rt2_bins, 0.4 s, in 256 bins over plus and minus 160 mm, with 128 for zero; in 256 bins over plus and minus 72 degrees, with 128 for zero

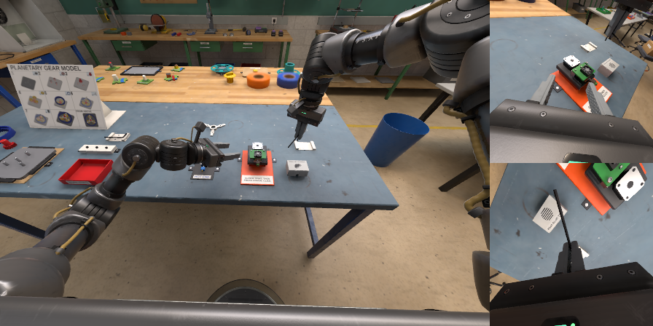R 635 -191 133, 0 0 -100, 58 82 0, 3. L 572 64 106, 56 -72 -42, -78 -62 3, 60. Base. Head 1 48. Camera 129 3 522, 67 2 -74, 3 -100 0

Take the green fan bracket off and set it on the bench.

0 134 95 127 128 128 128 255 124 99 136 136 138 158 115 128 128 128 128 128
